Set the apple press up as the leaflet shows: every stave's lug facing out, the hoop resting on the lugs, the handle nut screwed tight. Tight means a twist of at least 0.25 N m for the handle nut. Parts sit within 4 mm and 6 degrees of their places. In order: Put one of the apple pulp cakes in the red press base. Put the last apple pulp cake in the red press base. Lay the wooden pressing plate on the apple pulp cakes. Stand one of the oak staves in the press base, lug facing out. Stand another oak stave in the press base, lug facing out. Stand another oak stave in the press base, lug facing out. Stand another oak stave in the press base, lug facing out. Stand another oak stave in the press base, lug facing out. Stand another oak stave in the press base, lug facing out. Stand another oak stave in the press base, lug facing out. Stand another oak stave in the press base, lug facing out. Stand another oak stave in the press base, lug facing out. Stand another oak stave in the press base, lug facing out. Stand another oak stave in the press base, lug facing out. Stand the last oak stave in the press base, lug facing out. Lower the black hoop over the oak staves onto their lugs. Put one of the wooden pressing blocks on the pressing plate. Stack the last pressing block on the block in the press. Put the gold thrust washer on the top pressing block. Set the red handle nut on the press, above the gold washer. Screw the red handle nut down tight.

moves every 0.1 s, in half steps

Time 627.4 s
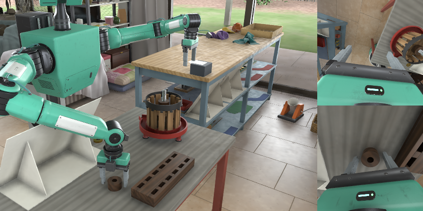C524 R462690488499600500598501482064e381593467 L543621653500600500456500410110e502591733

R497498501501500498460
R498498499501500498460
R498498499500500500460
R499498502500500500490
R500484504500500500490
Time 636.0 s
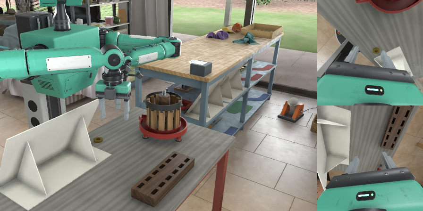C524 R462623492501600499598499482072e373570470 L451657587487599498518500402070e518602663

R450494400e441524490 L419554445498482505500
R451492402e444522493 L423556447498482505500
R452490405500500500500e451518496 L431558453498484504500
R455488408 L444558463498484504500
R466492433 L463548475497488503500
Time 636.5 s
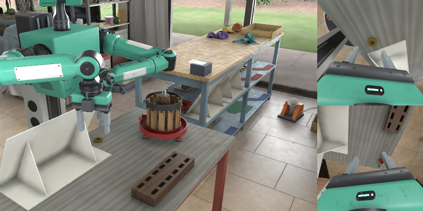C524 R451622468501600500598499482072e358576468 L435671575484599496531501405070e511613641

R483496469 L481530488497494501500
L493510497
L496502500
R500496504 L497500501
hold
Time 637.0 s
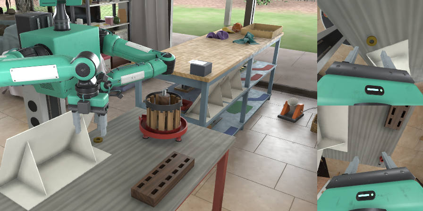C524 R449622463500600500598500482072e356577468 L432676573484599494534500406070e509617638

L499500502
hold
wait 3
R501498507 L500498504
hold
L500500504
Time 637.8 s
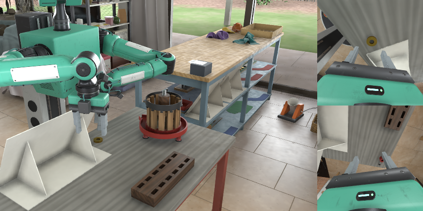C524 R449622464500600500598500482072e356577468 L432676573484599494534500406070e509617639

R498496504
hold
hold
L499512502
L499534497
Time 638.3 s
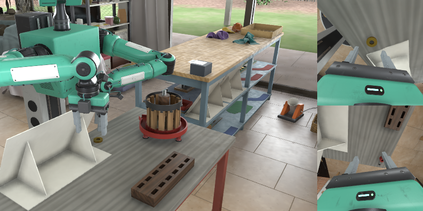C524 R449621464500600500598500482072e356577468 L432678573484599494534500406070e509617639

L498554495
L498566495
L497562497
L500546500
L499528502
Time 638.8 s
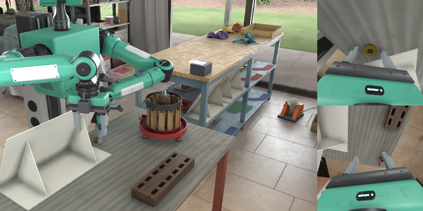C524 R449621464500600500598500482072e356577468 L432693572484599494533500406070e507626639

L499514502
hold
hold
L499500502500500500460
L499500502499500502460
L499500502499500502460
